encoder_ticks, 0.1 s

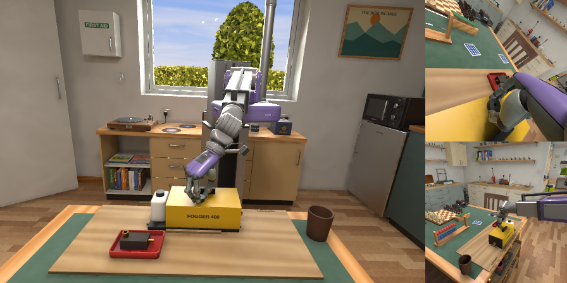R joints 28 76 96 -30 -50 54, 603 -358 414, 0 0 -100, 38 -92 0, 19, tips 12 29 121, 25 61 123, 9 65 123, -7 29 65, -17 31 57. Torso joints 706. Base. Camera 1175 -510 758, -92 29 -28, 29 96 5
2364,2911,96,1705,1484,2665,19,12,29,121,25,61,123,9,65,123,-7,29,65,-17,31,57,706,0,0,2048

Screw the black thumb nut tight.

2347,2913,106,1654,1418,2788,2,23,63,104,21,45,118,5,41,111,-8,29,63,-17,31,58,706,0,0,2048
